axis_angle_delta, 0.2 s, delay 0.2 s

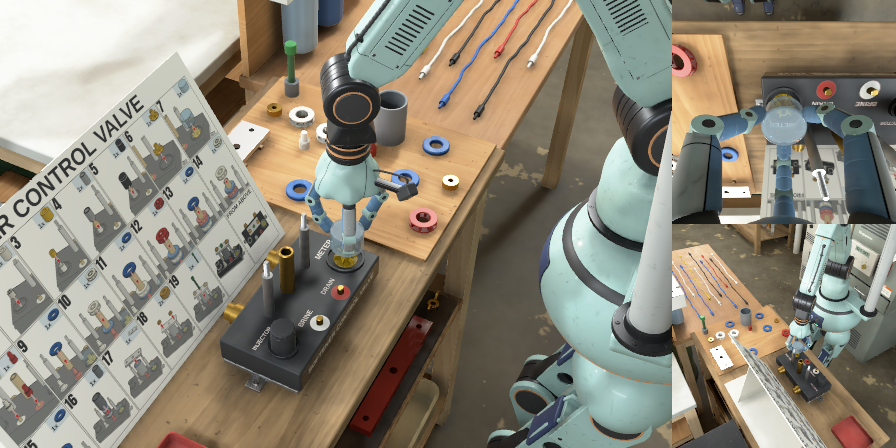R 355 194 112, 0 1 -100, 51 86 0, 43, tips 0 -30 146, 27 15 146, -24 14 146. Base. Camera -49 1047 1067, 31 -63 -71, -89 -45 1

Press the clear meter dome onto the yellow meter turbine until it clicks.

position: 0.3 0.0 -1.4; rotation: 0.05 0.99 0.15 1.4; gripper: 2.8; thumb: 0.0 2.5 -1.1; index: -3.1 -1.7 -1.7; middle: 3.2 -1.9 -2.0
